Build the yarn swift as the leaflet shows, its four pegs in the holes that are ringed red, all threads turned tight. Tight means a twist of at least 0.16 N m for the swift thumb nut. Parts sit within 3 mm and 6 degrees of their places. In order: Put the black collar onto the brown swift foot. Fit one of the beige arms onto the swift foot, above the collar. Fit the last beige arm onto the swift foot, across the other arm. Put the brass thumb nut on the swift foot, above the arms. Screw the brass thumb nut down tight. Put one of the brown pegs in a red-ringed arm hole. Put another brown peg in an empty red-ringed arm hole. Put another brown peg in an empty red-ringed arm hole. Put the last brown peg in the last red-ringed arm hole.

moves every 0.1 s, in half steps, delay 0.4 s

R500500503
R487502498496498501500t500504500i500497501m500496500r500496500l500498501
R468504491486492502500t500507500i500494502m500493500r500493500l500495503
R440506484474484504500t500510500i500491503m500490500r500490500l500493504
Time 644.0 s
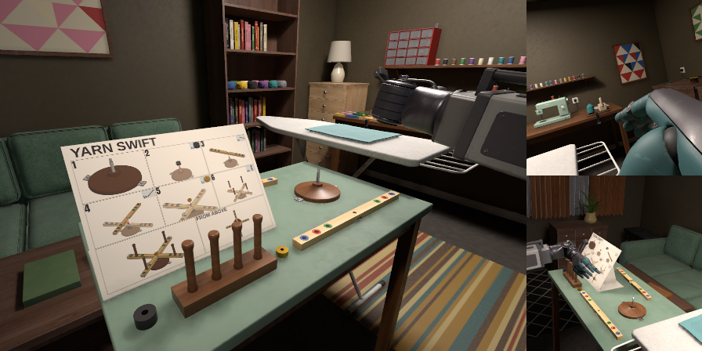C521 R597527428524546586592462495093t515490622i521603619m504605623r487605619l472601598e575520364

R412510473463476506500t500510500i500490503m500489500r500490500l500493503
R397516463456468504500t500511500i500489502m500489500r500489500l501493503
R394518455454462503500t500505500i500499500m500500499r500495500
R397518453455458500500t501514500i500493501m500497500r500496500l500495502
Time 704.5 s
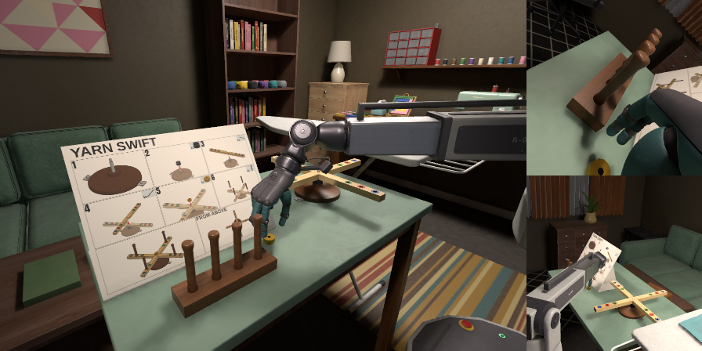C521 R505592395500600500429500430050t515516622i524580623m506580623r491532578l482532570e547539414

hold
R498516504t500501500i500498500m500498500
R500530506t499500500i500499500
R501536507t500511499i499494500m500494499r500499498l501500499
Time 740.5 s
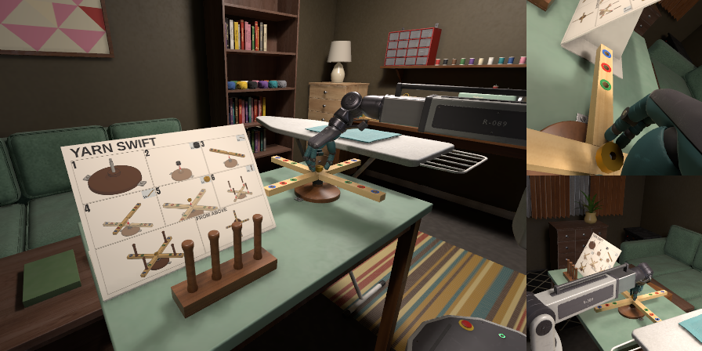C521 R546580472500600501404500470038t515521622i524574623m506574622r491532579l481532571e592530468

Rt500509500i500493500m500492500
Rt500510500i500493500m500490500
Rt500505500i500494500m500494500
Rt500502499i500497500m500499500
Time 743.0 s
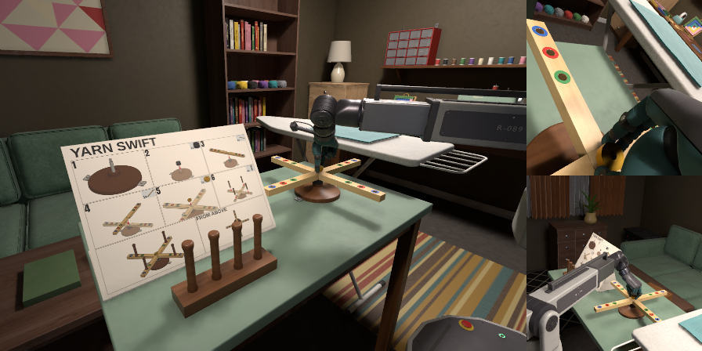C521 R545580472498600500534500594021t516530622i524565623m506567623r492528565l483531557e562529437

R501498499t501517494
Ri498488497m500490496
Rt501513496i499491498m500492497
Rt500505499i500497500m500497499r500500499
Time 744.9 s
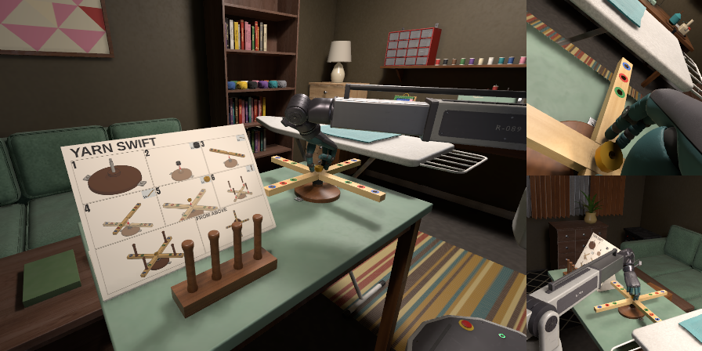C521 R546580472500600501586500552039t515521622i524575623m506574623r492530573l482531565e548529446

R503500500500394500500
R503500500501392501500
R503500503500392503500
R503500503500392503500
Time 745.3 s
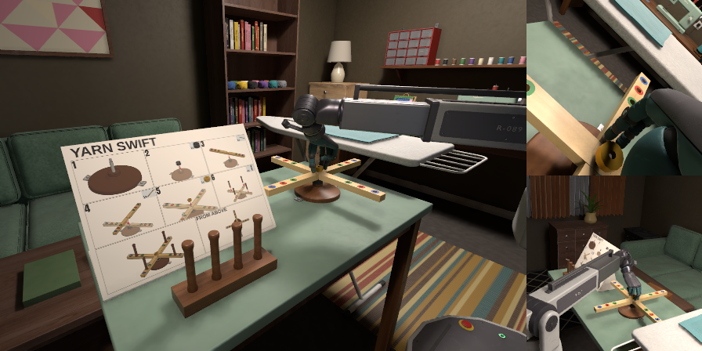C521 R545580472500600500564500577039t515521622i524574623m506574623r492531577l482532569e555530440

R501498501500392503500
R501498501501392501500
R503500503500392503500
R504500504500392503500
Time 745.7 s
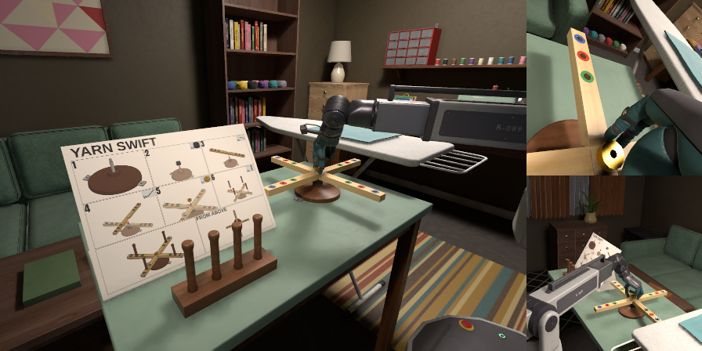C521 R546580471500600499492501600039t515521622i524574623m506574623r492531578l481532570e575530436

R502498506500392503500
R500498506500394503500
R500498506497402503500
R501498504497418503500
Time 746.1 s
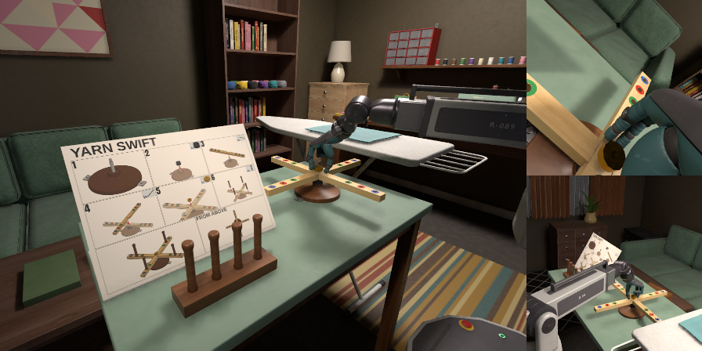C521 R546580471501600500423501564039t515521622i524574623m506574623r492531578l481532570e591530445

R501498504499450501500
hold
R500500503497496500500
hold
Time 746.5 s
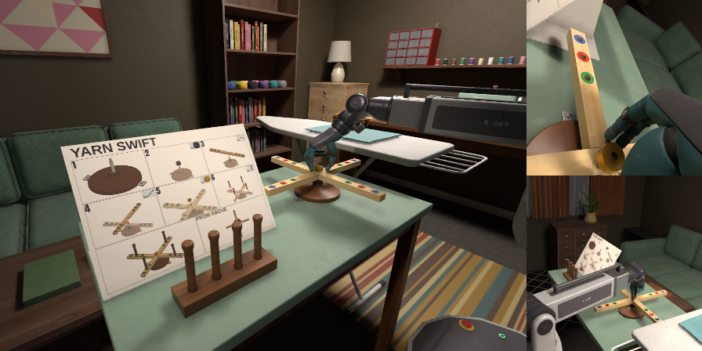C521 R546580471501600501400501502039t515521622i524574623m506574623r492531578l481532570e594530462

hold
Rt500502500i500497500m500497500
Rt500506500i500493500m500494500
Rt500509500i500490500m500491500
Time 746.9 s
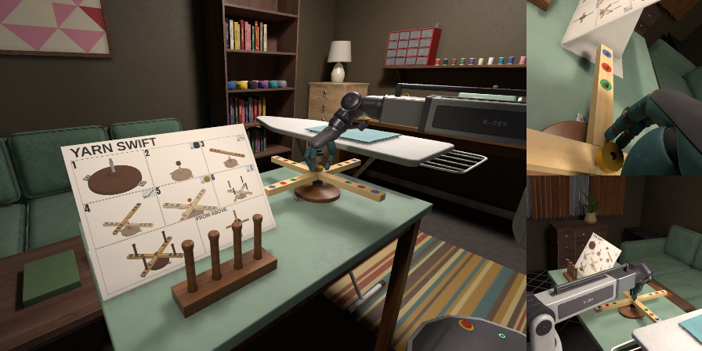C521 R546580472500600500404500472039t515521622i524574623m506574623r492531578l481532570e592530468

Rt500511500i500493500m500494500
Rt500505500i500494500
R501500501t500501499i500496499m500497499
Rt500507497i499494499m500494498r500500498l501500499
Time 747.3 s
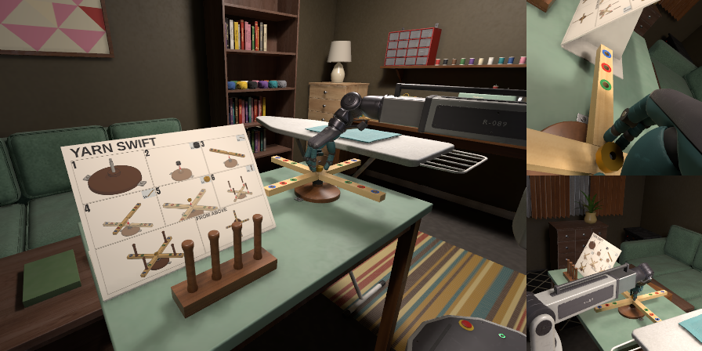C521 R546580472500600500404500472031t515524622i524570623m506570623r492531578l481532570e592530468

Rt501514494i498491498m500490496r500499496l502499496
R501500501500504500500t502518494i498489498m500489496
R501500501500524500500r500499496l502499496
R501500501500550500500t502517494r500499496l501499496
R501500501500578500500r500499496l501499496
R504500502500598500500r500499496l501499496
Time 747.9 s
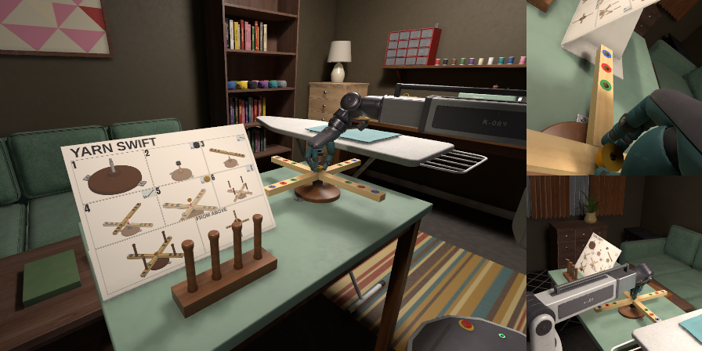C521 R546580472500600500404500472022t515529622i524565623m506567623r492531577l482532569e592530468

R503500500500606500500r500499496l501500496
R503500500500608500500m499489496r500499496
R501500501500608500500r500499496l500500498
R501500501501608499500r500499496l500500498
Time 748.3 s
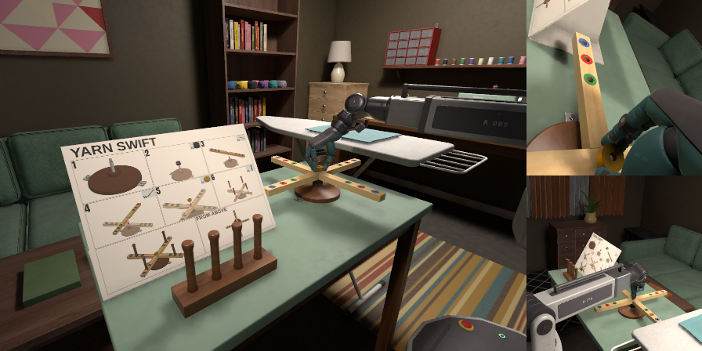C521 R546580472500600499400500506021t515529622i524564623m507566623r492530572l483531563e595530460

R503500500501608499500
R503500500501610499500
R501500501499610499500r500500497
R500500500499610499500
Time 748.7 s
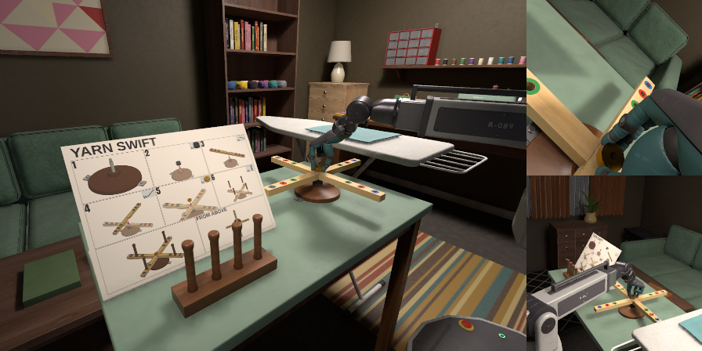C521 R546580472499600499433500574021t515530621i524564623m506567623r492529568l484530559e590530443

R500500500500610497500
R500500500499606496500
R500500500497596497500
R500500500499582499500
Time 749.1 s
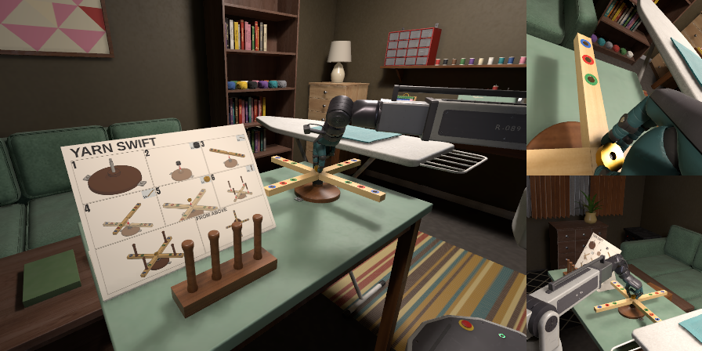C521 R546580472499600500495500600021t516530621i524564623m506567623r492528566l483530557e573530436

R500498500499548499500
R500498500497518500500
hold
hold
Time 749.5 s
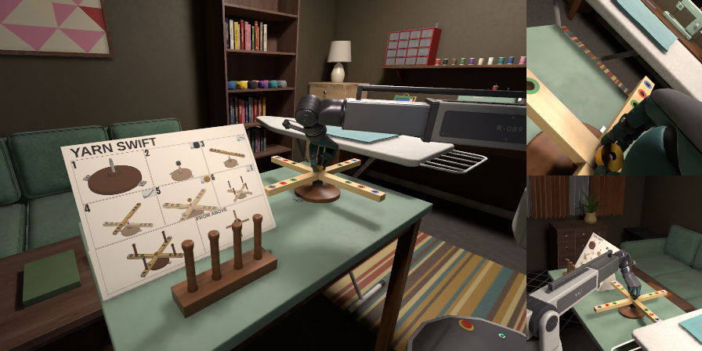C521 R546580472499600501572500569021t516530621i524564623m506566623r492528565l483530557e552530442

Rt501513496i499492498m500492497
Rt500504499i500497500m500497499r500500499
Rt500499500i500501500m500501500r500500501
Rr499500500
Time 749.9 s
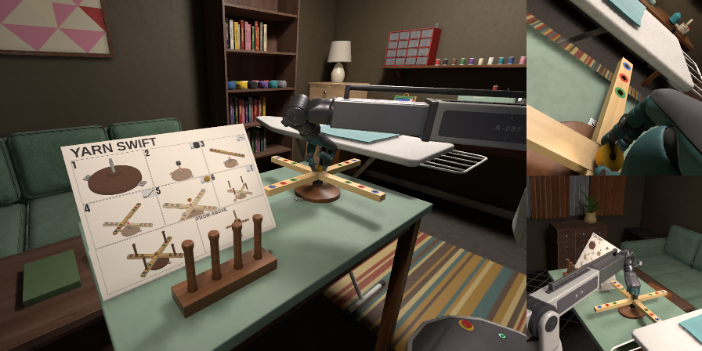C521 R546580472499600501586500551021t516530621i524564623m506566623r492528565l483530557e548530446

Rt500499500i499501500m500501500r500500499
Rr500500499
Rt500497500i499502500m500502500
Rt500494500i500510500m500506500r500500503l500500502
Rt499494500i500513499m500506499l499501508
R501500501i500506499m500503499r499502507l499500507
Ri500500499l499502509
Ri500497500r499501504l500501506
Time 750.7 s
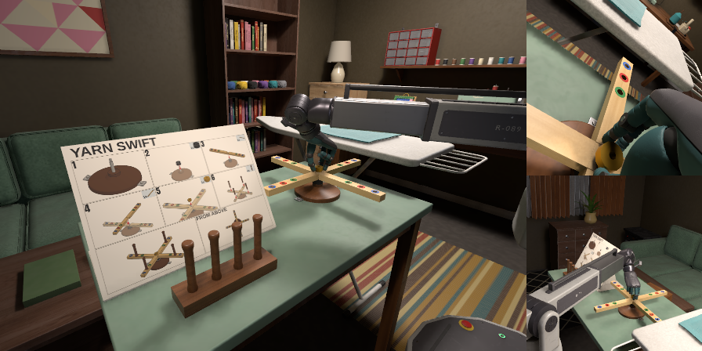C521 R545580472500600500586500551028t516526622i524568624m506570623r492528565l483530557e548529446

R501500501500496500500i500498500r500501503l500502506
R501500501500476500500r500501503
R501500501500452500500i500499500r500501503
R501500501500424500500
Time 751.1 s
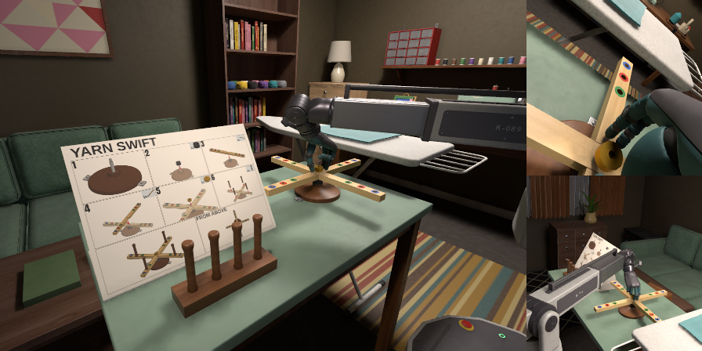C521 R545580472499600500586500551039t515522622i524576623m506574622r492530573l482531566e548529446

R501500501500404500500
R503500500501396501500
R503500500501394501500
R504500502501394501500
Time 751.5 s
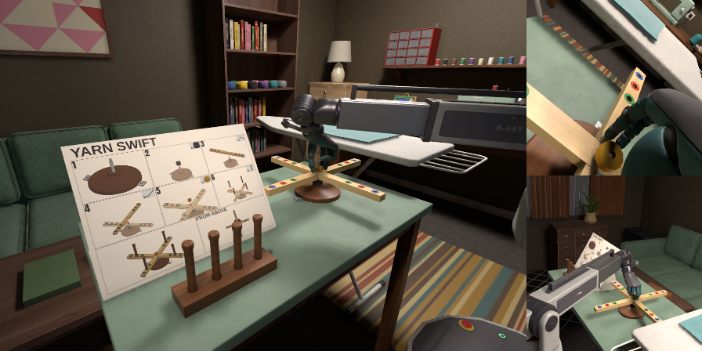C521 R545580472500600500571500571038t515521622i524574623m506574622r492531577l481532570e551530443

R503500503501392501500
R501500501500392503500
R503500503500394503500
R503498503500394503500
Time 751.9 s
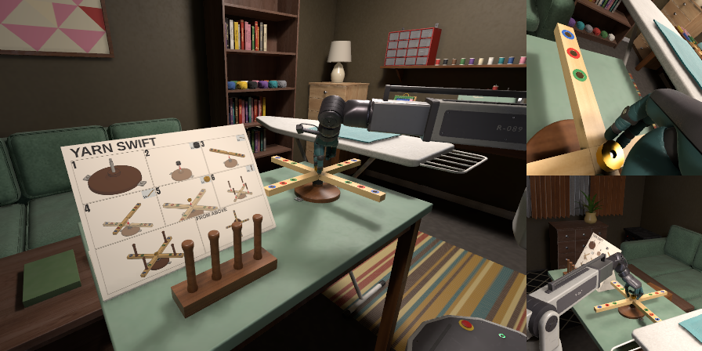C521 R546580471501600500502500600038t515521622i524574623m506574622r492531578l481532570e570530436

R503498503500394503500
R501498504500394503500
R501498507499394501500
R501498507497402503500
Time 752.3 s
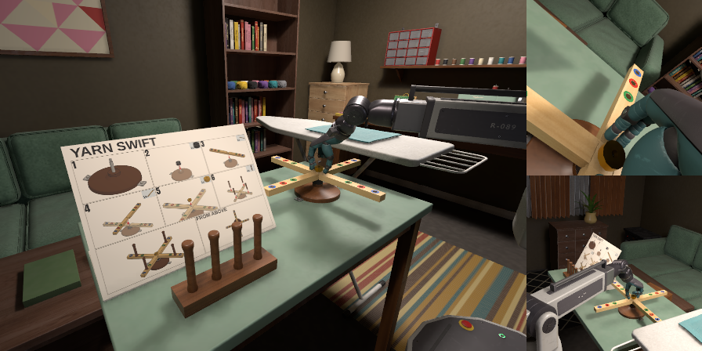C521 R546581471501600500431501573038t515521622i524574623m506574622r492531578l481532570e589530441

R501498504497418503500
R500500503499452501500
R500500503497482500500
hold
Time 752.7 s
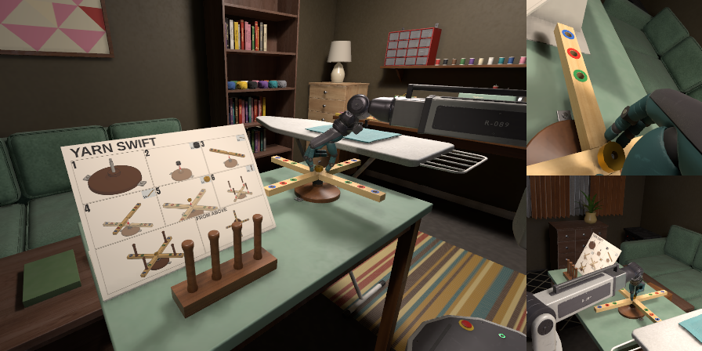C521 R546580471501600501400501504038t515521622i524574623m506574622r492531578l481533570e595530457

hold
Rt500501500i500499500m500499500
Rt500505500i500496500m500496500
Rt500508500i500492500m500492500
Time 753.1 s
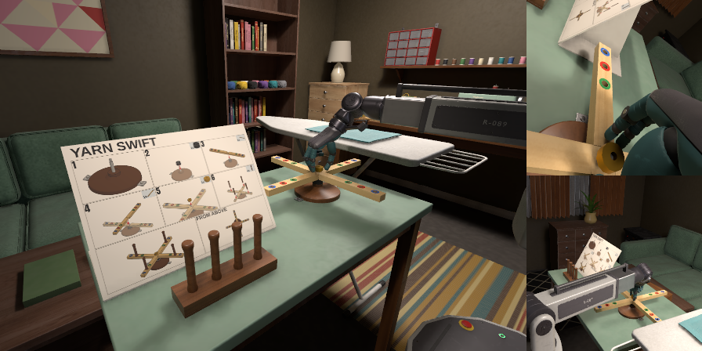C521 R546580472500600500403500475038t515521622i524574623m506574622r492531578l481533570e592530467

Rt500510500i500490500m500490500
Rt500502500i499500500m500499500
Rt500505498i499499499m500498499r500500498l501499499
Rt501512495i499496498m500495497r500499496l502499496
Rt502515494i499493498m500492497r500499496
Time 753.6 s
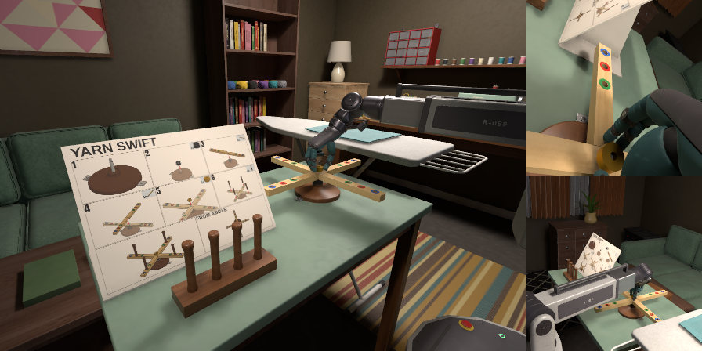C521 R546580472500600500403500475027t515527622i524568623m506569623r492531578l481533570e592530467

R500498503500504500500t502514495r500499496l502500496
R501498501500524500500t501512496i499494499r500499496l502499496
R500500500500550500500t501509498i499495500m499494499r500499496l501499496
R500500500500576500500r500499496l501499496
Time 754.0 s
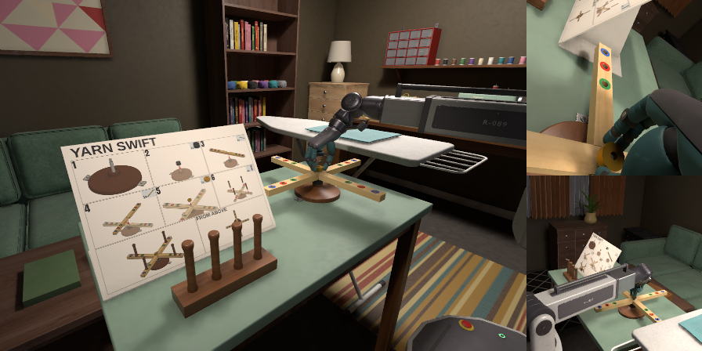C521 R546580472500600500403500475023t515530621i523567622m506568622r492530576l482532568e592530467

R501500501500596500500t502511497i499494499m500493498r500499496l501499496
R501500501500606500500t502513495i499493498r500499496l501500497
R500502500500608500500t502514495i499492498m500491497r500499496
R500502500501608499500r500500496l500501499
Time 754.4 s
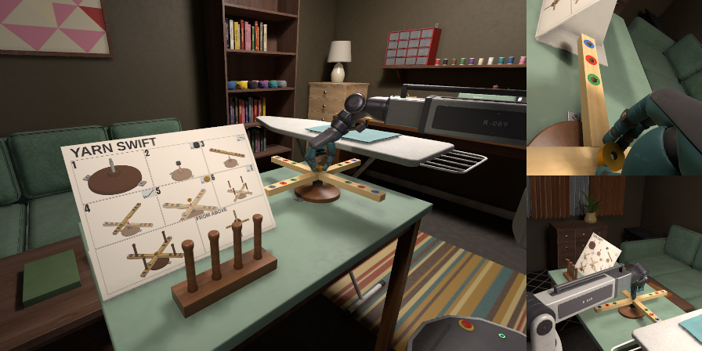C521 R546580471500600499400500500023t515530621i523567623m506568623r492529572l483530563e594530463

R500500503501608499500l500501499
R500500503501608499500i499491498r500500497l500501499
R500500503501608499500
R500500503500608497500r500500497
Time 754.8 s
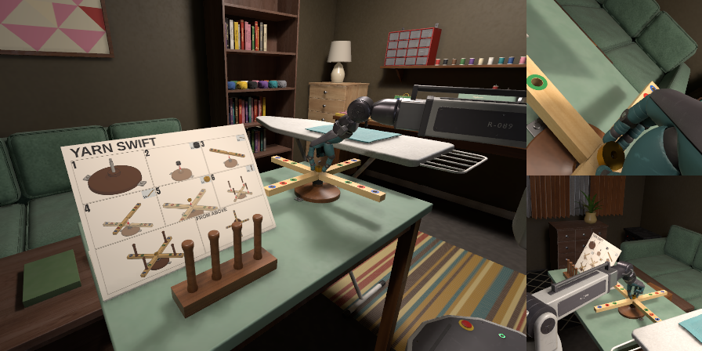C521 R546580471500600499421501561022t515531621i523567623m506568623r492528568l484530559e593530446

R500500503499608499500
R500500503499608499500
R500500503499604499500
R500500503500596497500
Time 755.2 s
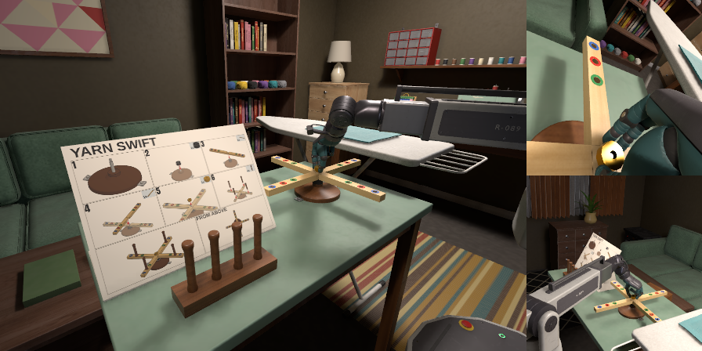C521 R546580471499600500497500600022t516530621i524567623m506567623r492528565l483531557e577530436

R500498503499580499500
R501498501499548499500
hold
Rt500509498i499495499m500495498
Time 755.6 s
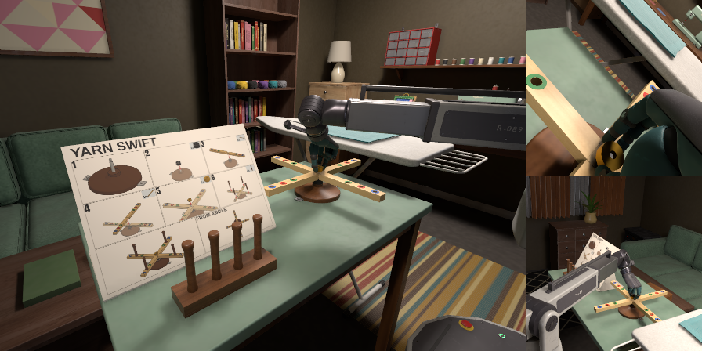C521 R545581472499600501567500574022t516530621i524567623m506567623r492528564l483531557e556530440

Rt500511497i499494499
Rt500509497i499495499
Rt500503499i500498500m500498500r500500499
Rt500500499i500501500m500501500r500500501
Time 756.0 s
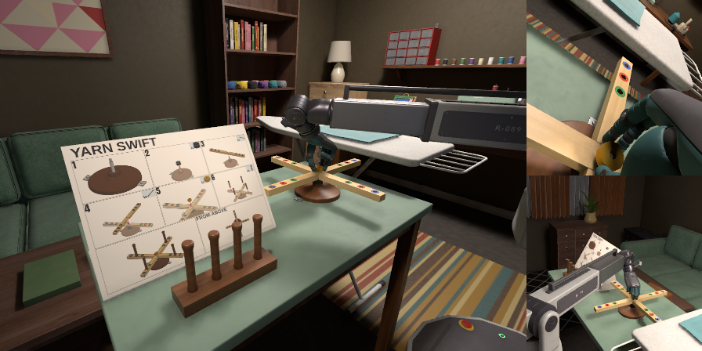C521 R545581472500600501586500551023t516530621i524567623m506567622r492528564l483531557e548530446

Rr499500500
Rt500499500i500501500m500501500r500500499
Ri500501500m500501500r500500499
Rt500497500i500503500m500503500
Rt500495500i500505500m500505500r500500503l500499503
Rt500495500r500500505l499500504
Rt499496501i499502500r499502508l499500509
R500500503500496500500m500501500r499502507l500500506
R500500503500476500500r499502507l500502507
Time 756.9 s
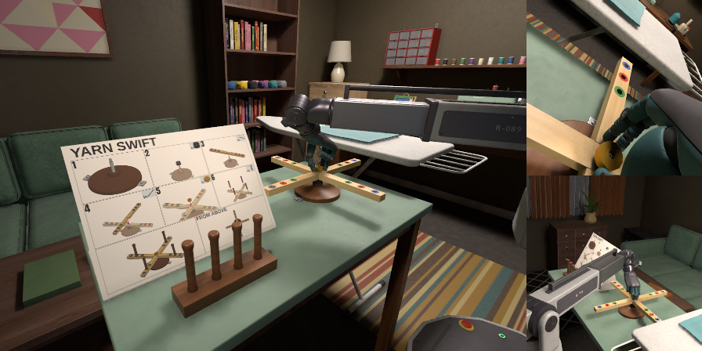C521 R546580472500600501586500551029t516526621i524571623m506570623r492528565l483531557e548530446

R501500501500450500500r500501503l500501502
R503500500500420500500r500501503l500501502
R503500500500398500500l500501502
R503500500501388501500l500501504
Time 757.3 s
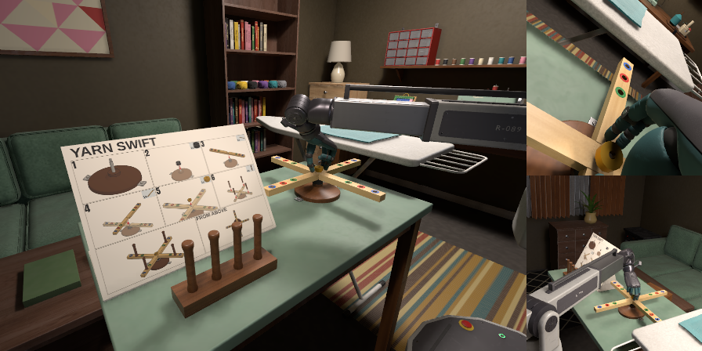C521 R545580472500600501585500552037t515522622i524574623m506574623r492530573l482531564e548530446

R503500500500386503500l500500503
R504500502500384503500
R503498503501386501500
R503498503501386501500
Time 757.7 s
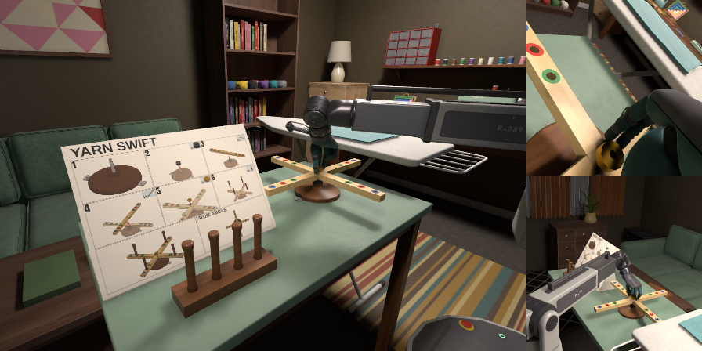C521 R545581471500600500537500593038t515521622i523574623m506574623r492531578l482532568e560530438

R503500503500386503500
R503500503498386504500
R502498506500388503500
R501498507500398503500
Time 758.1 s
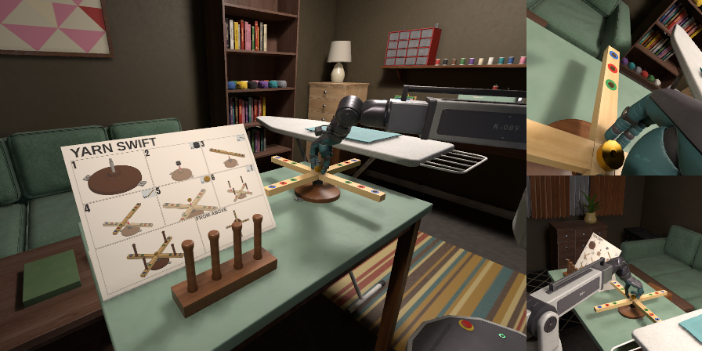C521 R546580471501600500456501590038t515521622i523574623m506574623r492531578l482532570e582530438

R500498506498414504500
R500498503497448503500
R500498503499480501500
hold
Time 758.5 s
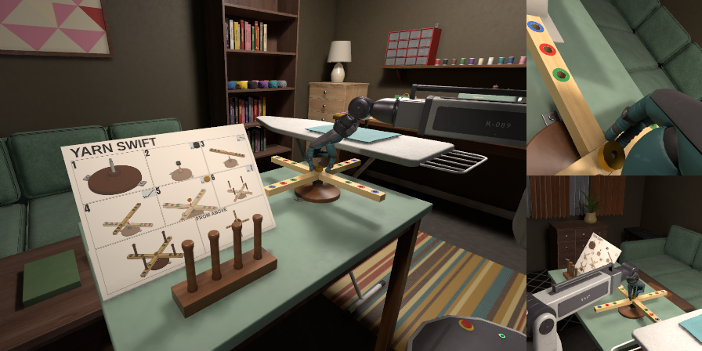C521 R546581471501600501404501529038t515521622i523574623m506574623r492531578l482532570e594530451

R501500501
hold
hold
Rt500504500i500498500m500497500
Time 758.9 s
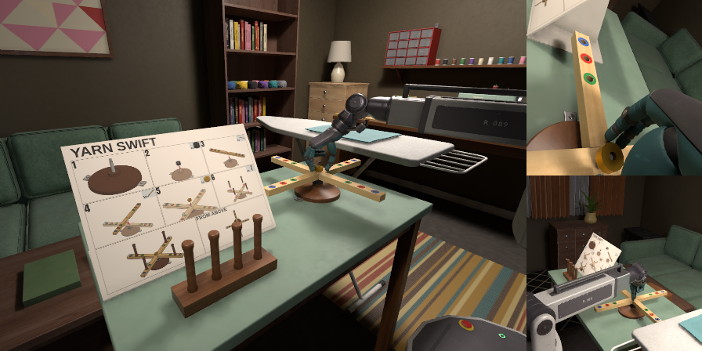C521 R546580472500600500400500498038t515521622i523574623m506574623r492531578l482532570e595530461

Rt500508500i500494500m500493500
Rt500510500i500491500m500490500
Rt500505500i500490500m500495500
Rt500504500i500495500m500501500
Rt501506498i500498499m500495498
Rt502518493i499493498m499489496r500499496l501500498
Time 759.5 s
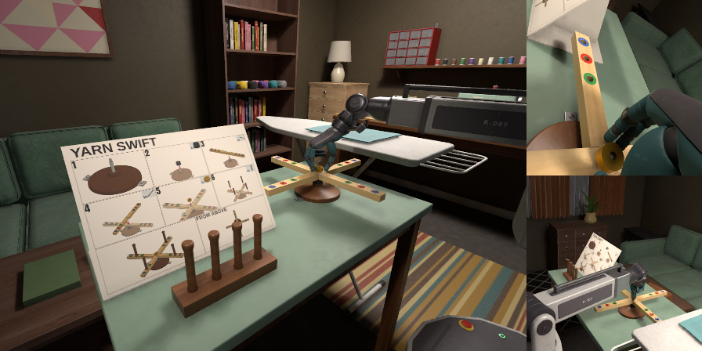C521 R546580472500600500400500498028t515526622i523570623m506569623r492531578l482532570e595530461

Rt502521491i498490497m499486495l501499496
R500500503500512500500t502520492r500499496l502499496
R500500503499534499500t502521492i498489497m500486495r500499496l502499496
R501500501499562499500t502522491r500499496l501500496
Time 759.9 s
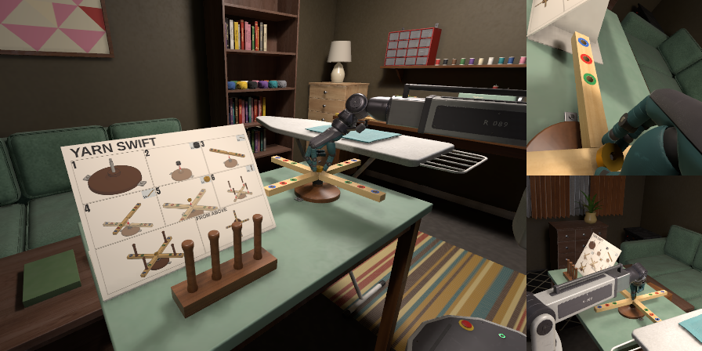C521 R546580472500600500400500498023t515530622i524566623m506568623r492531578l482532570e595530461

R501500501500586500500t502523491r500499496l501499496
R501500501500600500500t502524490i499488497m499485495r500499496l501499496
R501500501500604500500t502526489i498486497m499483494r500499496l501500496
R501502501500604500500t503528487i498485496m499482493r500499496
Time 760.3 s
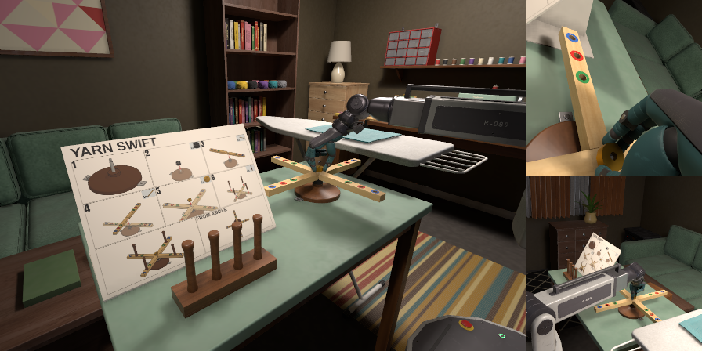C521 R546580471500600499401501515021t515531622i523565623m506567623r492530574l484531565e595530459

R501502501501604499500r500499496
R501500501501602499500r500500496l500500498
R501500501500594497500t502528488
R501500501499582499500
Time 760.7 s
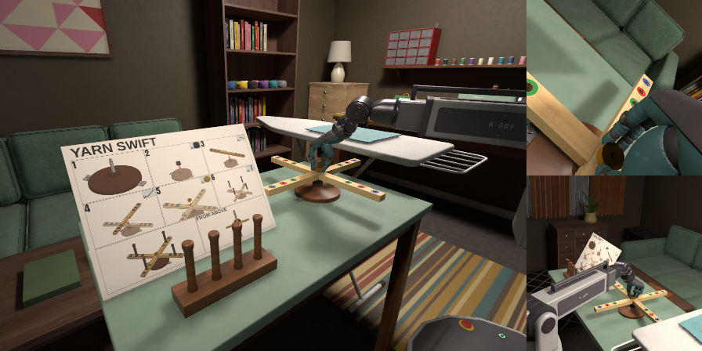C521 R546580471499600499435500576020t516531622i524565623m506567623r492528569l484530559e591530444

R503500503499574499500r500500497
R504500502499568499500t506527488
R504500502499562499500t508526489i496487497m500483493
R504500502499558499500t510525490i496488497r500501498
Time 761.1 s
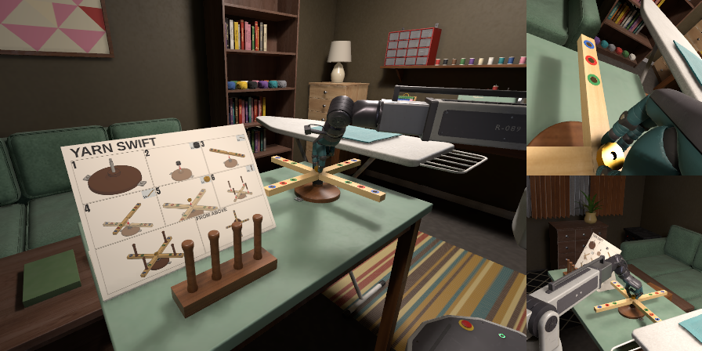C521 R545580471499600500499500600020t513531622i525564623m506567623r492528566l484530557e576530436

R506500500497552497500t511524490
R506500500497548497500t512523491i496489497m500484494
R507500499497546497500t514523491i496490497
R504498499497542500500t515522492m499486495
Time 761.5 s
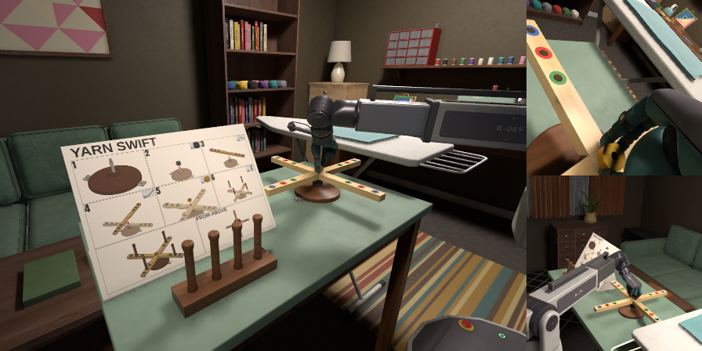C521 R545580472498600501540500591019t509532621i525563623m506567623r492528565l484530556e562530437

R500498500497536500500t515521492m499488495
R499500501499528499500t516521492
hold
Rt517521492
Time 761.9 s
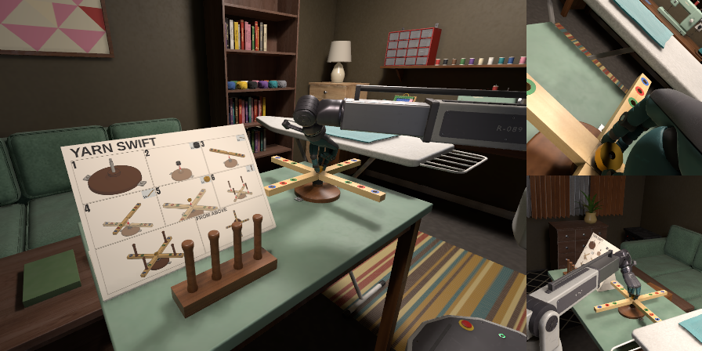C521 R546580472500600501572500569019t508531621i524565623m507566623r493529564l484530556e553530441

Rt518522491i497486496
Ri497485496
Rt510511497i498492498m500494498r500500499
Rt499500500i499500500m500501500r500500501
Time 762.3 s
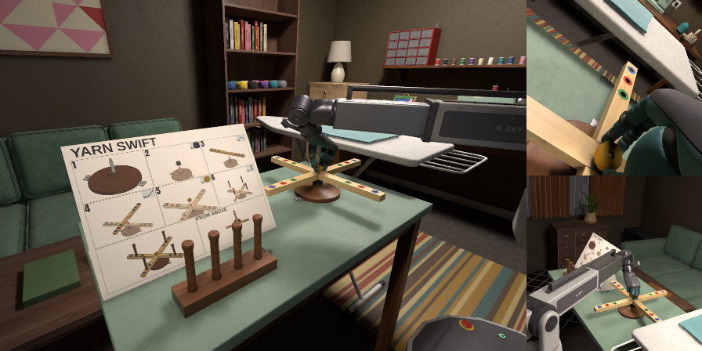C521 R546581471500600501582499558018t508532621i525566623m506565623r493529564l484530556e549530444

Rt500499500i499501500r499500500
Rt501499500m500501500r500500499
Rt502499500i500501500r500500499
Rt502499500i500501500m500501500
Rt502495500i500504500m500504500r500500501l500500501
Rt505489500i499508499m501509499r500500504l500500505
Rt506490500i499508499m501510499r499502509l500499507
Rt505495501i499503500m500504500l499501509
